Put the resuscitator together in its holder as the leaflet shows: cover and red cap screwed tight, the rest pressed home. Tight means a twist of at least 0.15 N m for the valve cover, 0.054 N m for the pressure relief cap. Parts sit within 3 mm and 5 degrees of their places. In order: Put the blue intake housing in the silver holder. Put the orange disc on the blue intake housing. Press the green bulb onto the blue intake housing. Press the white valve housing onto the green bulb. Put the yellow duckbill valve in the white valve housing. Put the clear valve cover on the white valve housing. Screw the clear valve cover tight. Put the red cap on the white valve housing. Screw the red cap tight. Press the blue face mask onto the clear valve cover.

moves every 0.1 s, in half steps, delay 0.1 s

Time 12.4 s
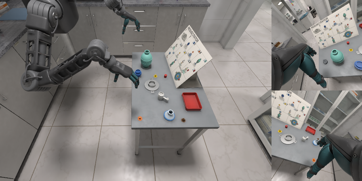C551 R486627370504600502599497483096t515488623i521606624m504606625r487607622e379618360 L490615482502600498407501463096t515512623i521394624m504394625r487393622e463571565

hold
B500497499
B500490497
B500479493
B500468490
B500457486
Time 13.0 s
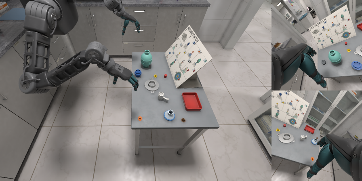C551 R484627361504600502598497482096t515488623i521606624m504606625r487607622e377618353 L490615474502600498406501465096t515512623i521394624m504394625r487393622e465571556

B501449484
B502441481
B502436479
B503431478
B505429477
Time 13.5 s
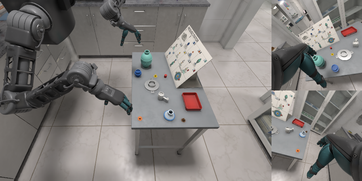C551 R478627328504600502597496476096t515488623i521606624m504606625r487607622e371618330 L490615440502600498404501471096t515512623i521394624m504394625r487393622e469571529

B507428477
B507429477
B508431477
B508435479
B509441481
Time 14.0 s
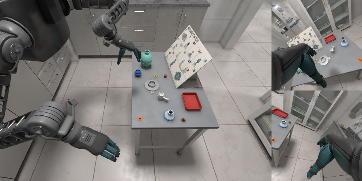C551 R467627279504600502594496467096t515488623i521606624m504606625r487607622e359618288 L489615390502600498402501479096t515512623i521394624m504394625r487393622e476571476

B509449483
B508458486
B506468489
B504478493
B502488496
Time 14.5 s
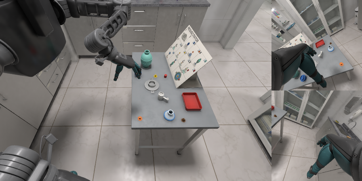C551 R461626255504600501593496463096t515488623i521606624m504606625r487607622e354618268 L488615364502600498401501484096t515512623i521394624m504394625r487393622e480571451

hold
hold
hold
hold
hold
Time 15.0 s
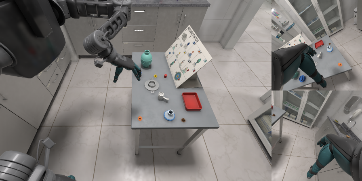C551 R461627254504600501593497463096t515488623i521606624m504606625r487607622e354618268 L488615364502600498401501484096t515512623i521394624m504394625r487393622e480571450

hold
hold
hold
L499500498
L497500497497502503500
L493502494495502504500
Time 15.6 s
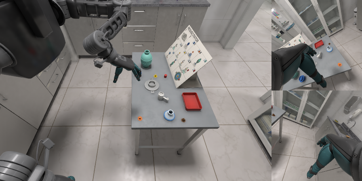C551 R461627254504600501593497463096t515488623i521606624m504606625r487607622e354618267 L488615363501600497401500484096t515512623i521394624m504394625r487393622e480571450

L490502491492502507500e498520507
L486500486491504510500e498528507
L484500485487506511500e497532508
L481500484483506513500e495536510
L480498482482506515500e494540511
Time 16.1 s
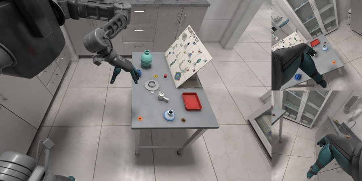C551 R461627254504600501593497463096t515488623i521606624m504606625r487607622e354618267 L484615359492599488401491489096t515512623i521394624m504394625r487393622e479578451

L481496479479506519500e492546512
L482494481477506519500e489552515
L483490483473506519500e486556518
L486488486471506520500e481558518
L491484488469504518500e476564522
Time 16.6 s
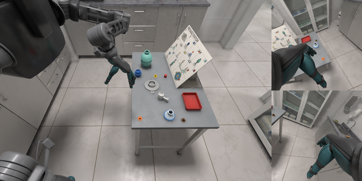C551 R461627254504600501593497463096t515488623i521606624m504606625r487607622e354618267 L479613354475592469404473498096t515512623i521394624m504394625r487393622e476591455

L497482493469502518500e472566521
L504482499467500519500e467568526
L509480507464498518500e462568530
L516480515463496516500e456570532
L525482525465492514500e450570532
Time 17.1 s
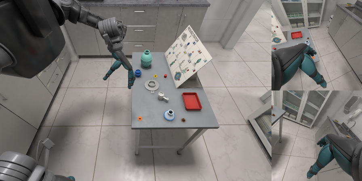C551 R461627254504600501593497463096t515488623i521606624m504606625r487607622e354618267 L480607354462573444409459508096t515512623i521394624m504394625r487393622e467608462

L532484533465490514500e445568534
L541488544466486511500e440564538
L546492558467484508500e434560540
L550496569468480506500e427558543
L552502579469478503500e422552543
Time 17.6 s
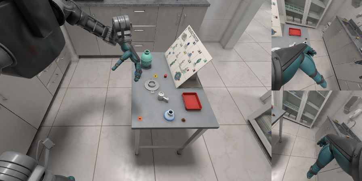C551 R461627254504600501593496463096t515488623i521606624m504606625r487607622e354618267 L490604365465550421412454511096t515512623i521394624m504394625r487393622e452624472

L551508590474476499500e416546545
L549514601478474498500e415540546
L547518611481470496500e411532547
L541522619487470494500e408526546
L535524624490470491500e408518544
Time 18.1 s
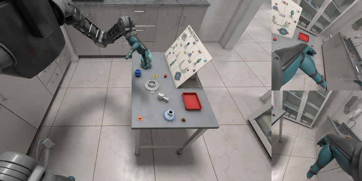C551 R461627254504600501593496463096t515488623i521606624m504606625r487607622e354618267 L503606391486534407410457498096t515512623i521394624m504394625r487393622e430633484

L524526626495472491500e408512544
L515526623500472489500e409506541
L505526620505474490500e409498537
L494528614508478488500
L486526608511480489500
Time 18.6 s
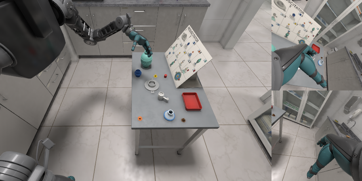C551 R461627254504600501593496463096t515488623i521606624m504606625r487607622e354618267 L508613422511534407409466477096t515512623i521394624m504394625r487393622e406634494

L478526600514482491500
L474526594516486492500e419480524
L470524589517488494500e424476525
L468520583519488495500e427472522
L467516577519490495500e431470516
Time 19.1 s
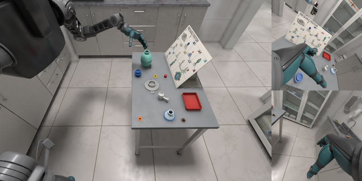C551 R461627254504600502593497463096t515488623i521606624m504606625r487607622e354618267 L501619446525546415411477461096t515512623i521394624m504394625r487393622e386629500

L467514570521492494500e436468516
L466512567522494496500e439466515
L467508560522494496500e445466513
L469504555520496497500e450464510
L472502549518496497500e457466510
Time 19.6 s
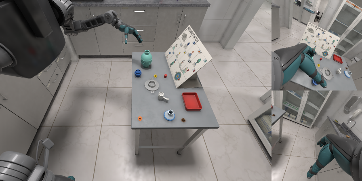C551 R461627254504600501593497463096t515488623i521606624m504606625r487607622e354618267 L493622463532559426412489453096t515512623i521394624m504394625r487393622e370620503

L473500542519498499500e463468510
L476500537517498500500e467470508
L480498531515498499500e471472507
L482496526512498498500e476476505
L486496520512500498500e481480505
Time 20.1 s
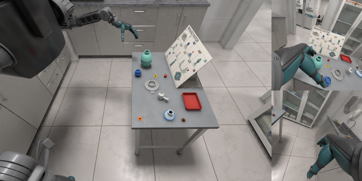C551 R461627254504600501593497463096t515488623i521606624m504606625r487607622e354618267 L488622473534569436413497450096t515512623i521394624m504394625r487393622e362613505

L489498517509500501500e487484505
L492500512506500500500e490486502
L495500508504500500500
L497500503
hold
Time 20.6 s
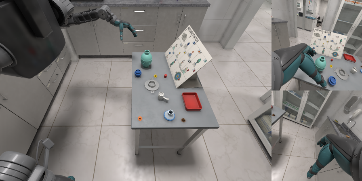C551 R461627254504600501593497463096t515488623i521606624m504606625r487607622e354618267 L486622476534572440413500450096t515512623i521394624m504394625r487393622e360610506

hold
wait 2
Li499500500m500508500r500503501
Li497500500m500530494r500525500
Li495500500m501553474r501555484
Li495500500m502551453r502558458
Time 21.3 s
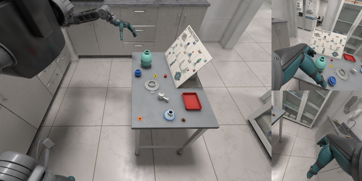C551 R461627254504600501593497463096t515488623i521606624m504606625r487607622e354618267 L486622476534572440413500450092t515512623i519394624m504415622r487410623e360610506

Lm502529457r502537446
Lm501509476r501511465
Lm500501492r501502485
Lr501500495
Lm500500499
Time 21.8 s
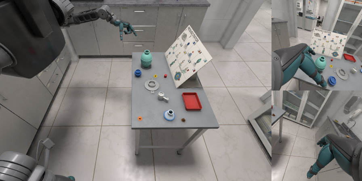C551 R461627254504600501593497463096t515488623i521606624m504606625r487607622e354618267 L486622476534572440413500450072t515512623i515395624m506456575r490460568e360610506

hold
hold
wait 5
R506500510502500499500 L506512498t500494502i500512502e506520489
R513498523506498498500 L512528493503498501500t500488502i500517502e513538478
R523496545511496496500 L518552480505496502500t500489501i500515501e519542476
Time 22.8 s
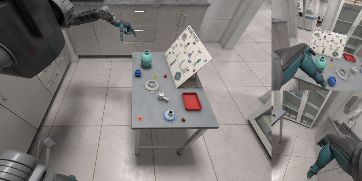C551 R462627256505600503593497463096t515488623i521606624m504606625r487607622e355618267 L487625475534572440413500450061t515507625i515406626m506456574r490459566e361614504

R535494564515496494500 L524572467508494503500t500489500i500509500
R546494585521496494500 L523590448508492503500t500491499i500504500
R552492598523494493500 L522598434508492505500t500498500i500505500
R556492603525492493500 L519602420508492505500t500483500i501520498m500500498r500500498
R557492604526492490500 L519598416510492505500t500494500i500505500m501500500r499500500
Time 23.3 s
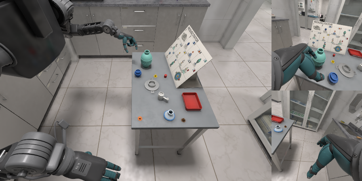C551 R473625278509597520594498467096t515488623i521606624m504606625r487607622e365620267 L493647462535577447417500445040t515493625i515421625m506456574r490459565e367626494

R556494607527494492500 L522588423510492505500t500499500i500494500m500500501r500500501
R556494607527494492500 L523574436508494505500
R556494607527494492500 L520554456506496504500
R556494607527494492500 L513536473503496503500
R557494609528494494500 L506518489
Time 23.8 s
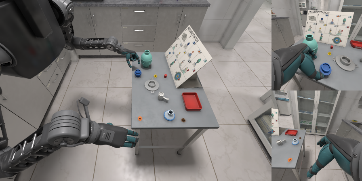C551 R487623303514590541596499471096t515488623i521606624m504606625r487607622e378626272 L497664448535581454420501440041t515491625i515415625m506456574r490459566e372637480

R556494607528492494500
R556496607528492494500
R555498603525494493500
R549498595521496494500
R541498579519496495500
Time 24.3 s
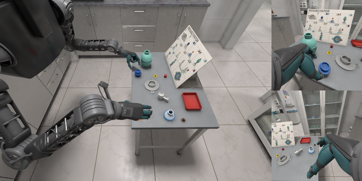C551 R502622333515577562597499477096t515488623i521606624m504606625r487607622e396634287 L498665447535582455420501440041t515492625i515415625m506456574r490459566e373638478

R530498555514496497500
R519500533510498498500
R510500515
hold
hold
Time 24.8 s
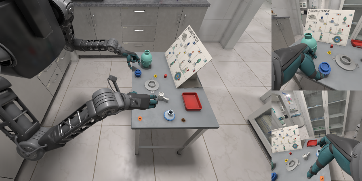C551 R507622342515572568598500479096t515488623i521606624m504606625r487607622e400635293 L498665447535582454420501440041t515492625i515415625m506456574r490459566e373638478

hold
L504504494
L510512488
L516520481
L519524476
L519524476e518510485
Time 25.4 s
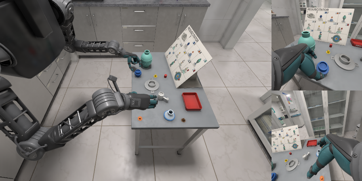C551 R507622341515572568598500479096t515488623i521606624m504606625r487607622e400635293 L501668444535582454420501440041t515492625i515415625m506456574r490459566e376640475

L516524479e517508487
L510518488
L505512492
hold
L502502499
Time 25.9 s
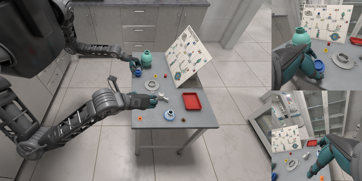C551 R507622341515572568598500479096t515488623i521606624m504606625r487607622e400635293 L503672441535582454420501440041t515492625i515415625m506456574r490459566e378641473

hold
hold
Lt500497500i500505500
hold
Li500505500
Lt500497500i500505500
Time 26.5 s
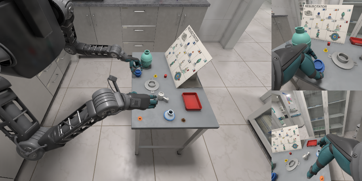C551 R507622341515572568598500479096t515488623i521606624m504606625r487607622e400635293 L503673441535582454420501440036t515489625i515420625m506456574r490459566e378641473

Li500505500
Lt500497500i500505500
Lt500497500i500505500
Lt500496500i500505500
Lt500495500i500505500
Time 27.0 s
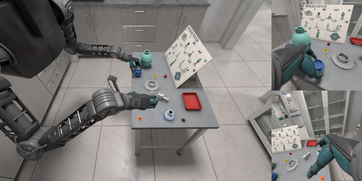C551 R507622341515572568598500479096t515488623i521606624m504606625r487607622e400635293 L503673441535582454420501440028t515485625i515427625m506456574r490459566e378641473

Lt500495500i500505500
Lt500495500i500505500
Lt500496499i500504499
Lt501489498i501511497m500500498r500500498
Lt501481496i502519495m500500497r500500497
Lt501479495i502521494m500500497
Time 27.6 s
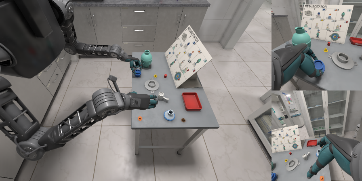C551 R507622341515572568598500479096t515488623i521606624m504606625r487607622e400635293 L503673441535582454420501440024t516481625i515429625m506456573r490459565e378641473

Lm500500497r500500497
Lm500500497r500500497
Lm500500497
Lm500500497r500500497
L500498500
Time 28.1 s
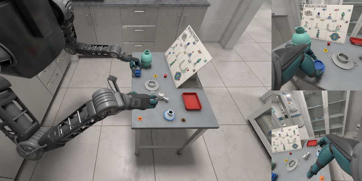C551 R507622341515572568598500479096t515488623i521606624m504606625r487607622e400635293 L503672441535582454420501440023t516481624i514429625m506456568r490459560e378641473

L501490497m500500497r500499497
L506476493
L516458485500502500500m500500497r499499498
L529446474
L546440457500506500500
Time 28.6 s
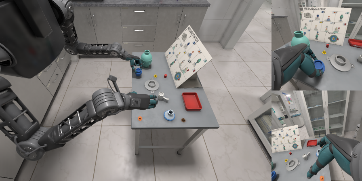C551 R507622342515572568598500479096t515488623i521606624m504606625r487607622e400635293 L506665438535582454420501440023t516481624i514429625m506456564r490458557e383643472

L561442440500508500500m500499499r500499499
L573460429500508500500
L578482425500508500500e596510465
L570504430500506500500e588500490
L558512444500504500500e573494500
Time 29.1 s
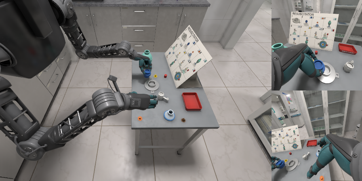C551 R507622341515572568598500479096t515488623i521606624m504606625r487607622e400635293 L521657422532582452416501445024t516481624i514429625m506455563r490457556e401646465

R499500503 L540516463
L523512476499502498500
L510508488
L503504497
hold
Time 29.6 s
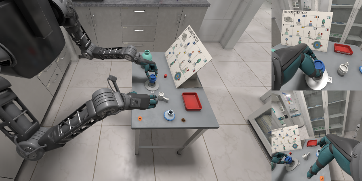C551 R507622342515572568598500479096t515488623i521606624m504606625r487607622e400635293 L529660415532582452415501447024t516481624i514429625m506455563r490457556e412645463

hold
hold
hold
L500506500
L500514500501500497500
L500524500
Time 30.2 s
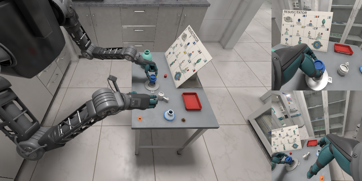C551 R507622342515572568598500479096t515488623i521606624m504606625r487607622e400635293 L529661415532581452415502447024t516481624i514429625m506455563r490457556e412645463

L500528500503500497500
L500528500
L500528500
L500526500
L500524500
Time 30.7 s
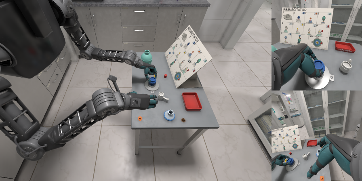C551 R507622342515572568598500479096t515488623i521606624m504606625r487607622e400635293 L529668415533582453416504447024t516481624i514429625m506455563r490457556e410646463

L500518500
L500512500
hold
hold
Li504520494
Lt500486497i502513497m500500502r500501502
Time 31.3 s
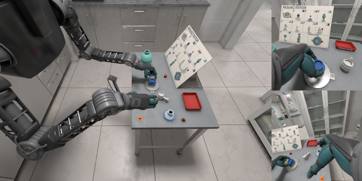C551 R507622342515572568598500479096t515488623i521606624m504606625r487607622e400635293 L529670415534581453416504447024t516481624i514429625m506455563r490457556e409646462

Lt500498499i501500499m500501507r500501505
L500504500t499506500i500491500m500500508r501503507
Lt499507500i500489500m500500506r500502507
Lt499508500m500500505r500501505
Lt499506500r500500503
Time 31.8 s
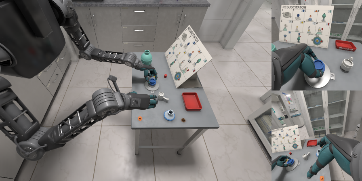C551 R507622342515572568598500479096t515488623i521606624m504606625r487607622e400635293 L529671415533582453416504447033t516486624i515420625m506456571r490460564e409646462

Lt499504500
L498498501i500501500
L494488507t500499500i500501500
L491474516t500498500
L483454528
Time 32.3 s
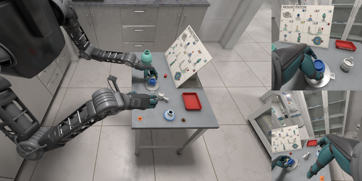C551 R507622342515572568598500479096t515488623i521606624m504606625r487607622e400635293 L529670416533582453416504447037t515490624i515419625m506456574r490460566e408646463

L477440535e488494537
L478446532t500499500
L485464523
L493482509
hold
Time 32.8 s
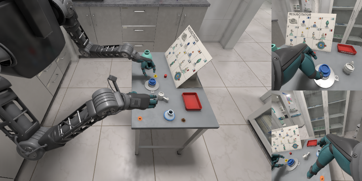C551 R507622342515572568598500479096t515488623i521606624m504606625r487607622e400635293 L524658423534582453416504447036t515488624i515419625m506456574r490460566e406645470

hold
L500500500
hold
Ri499500500m500493500r500499500
Ri497500500m500467494r500480501
Ri495500500m501445473r501448487
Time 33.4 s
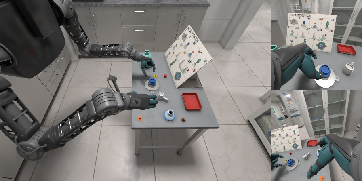C551 R507622342515572568598500479096t515488623i520606624m504594625r487601622e400635293 L524658423533582453416504447036t515488624i515419625m506456574r490460566e406645470

Ri495500500m502450457r502438457
Rm502473461r502459447
hold
Rm500498493r501498487
Rm500499495r501500495
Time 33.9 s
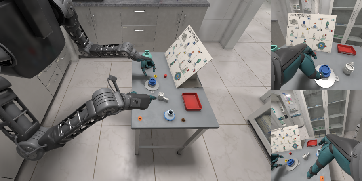C551 R507622342515572568598500479072t515488623i515605624m506544579r490540569e400635293 L524658423533582453416504447036t515488624i515419625m506456574r490460566e406645470

Rr500500497
hold
Rm500500499
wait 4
R497514499500502500500t500509502i500485502 L495494508
R495530498498506501500t500512502i500483502 L486486520498500501500
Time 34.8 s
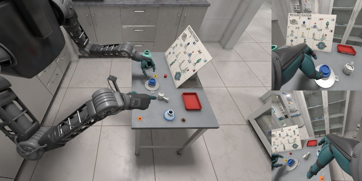C551 R507622341515572568598499478068t515490624i515602625m506543575r490540566e400635293 L524657423533582453416504447036t515488624i515419625m506456574r490460566e406645470

R490558495496514501500t500512501i500485501 L473476540497502499500
R487582494496520501500t500510500i500489500e445528525 L460466558495502498500
R485608493494526502500t500509500i500489500 L448456578495502498500
R482622492494530502500t500510500i500489500 L442448589493502498500
R481628490493532503500t500510500i500489500 L440446596493502498500
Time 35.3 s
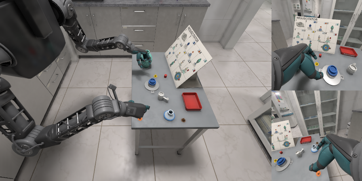C551 R504644339526575561592500461038t515508625i515579626m506543575r490540566e386642299 L513648439534579449415503448036t515488624i515419625m506456574r490460566e395640483

R481626490493532503500t500509500i500494500 L438446596493502498500
R482614492494528502500t500509500i500496500 L438446596495502498500
R485598493495524504500t500509500 L440446594492502497500
R489570494497518503500t500508498i501487497m500500499r500500499 L438444590492502497500
R493544494496512501500t500503500i500499500m500501500e486502514 L439440586493502498500
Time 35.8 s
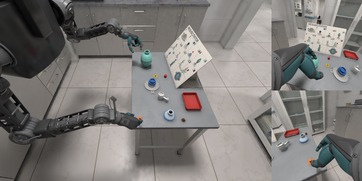C551 R500671337536578551581500442019t515522625i515569625m506543574r490540566e373646312 L497634462535575444414502449036t515488624i515419625m506456574r490460566e374628496

R497522497e494498496 L444442573495502498500
Rt500499500m500500501 L453450556495500498500
Rr500500501 L466462539
L477476524497500499500
L489488511
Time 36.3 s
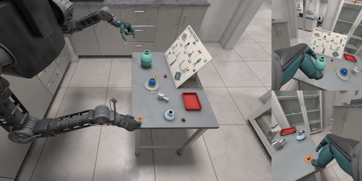C551 R500674337537578550580500440020t515522624i515571626m506543575r490540566e372646311 L486623476535573441413501450036t515488624i515419625m506456574r490460566e363621498

hold
hold
hold
R505504507
R509510514
R517518521502502499500e517502504
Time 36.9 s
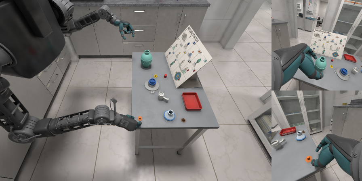C551 R500675337537579549580500440020t515522624i515571626m506543575r490540566e373646312 L486622476535572441413501450036t515488624i515419625m506456574r490460566e362621497

R521522526e524500495
R520524524e524498495
R517524521e522498496
R510520515e516498492
R505514509e511498489
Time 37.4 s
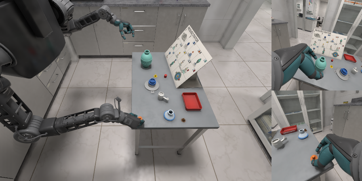C551 R505680343538578550580500439020t515522624i515571626m506543575r490540566e379646311 L486622476535572441413501450036t515488624i515419625m506456574r490460566e362621497

Re505498492
R501502502
hold
hold
Rt500504501i500494500
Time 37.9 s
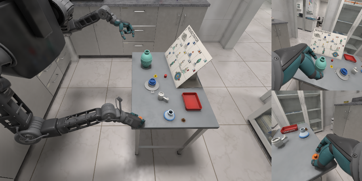C551 R505681344538578550580500439020t515522624i515571626m506543575r490540566e379646310 L486622476535572441413501450036t515488624i515419625m506456574r490460566e362621497

hold
Rt500505500i500494499
Rt500506500i500493500
Rt500506500
Ri500495500
